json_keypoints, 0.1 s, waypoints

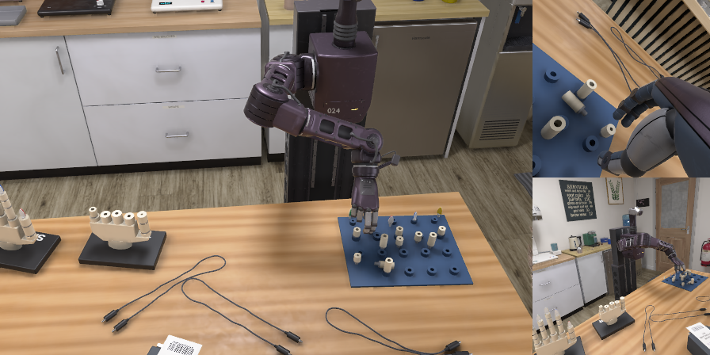R 498 -12 963, 4 -2 -100, 99 -13 4, 37, tips 13 15 104, 19 64 105, 5 64 105, -9 34 55, -18 33 50. Base. Camera 1408 -350 1877, -77 7 -63, 9 100 0
{"arm": {"points": [493.5, -10.4, 1082.5, 470.0, -8.6, 961.5, 526.3, -16.0, 963.8], "thumb": [12.8, 14.6, 104.3], "index": [19.4, 64.1, 104.9], "middle": [5.4, 64.0, 105.0], "ring": [-8.7, 33.6, 55.4], "little": [-18.1, 32.6, 50.1]}, "base": [0.0, 0.0, 0.000]}

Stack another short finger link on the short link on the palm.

{"arm": {"points": [489.3, 31.3, 1072.8, 466.5, 31.0, 951.5, 523.2, 21.5, 954.6], "thumb": [12.4, 14.7, 104.2], "index": [19.4, 65.0, 104.7], "middle": [5.4, 64.3, 104.9], "ring": [-8.8, 33.8, 54.9], "little": [-17.9, 32.9, 49.9]}, "base": [-0.1, 0.2, 0.000]}
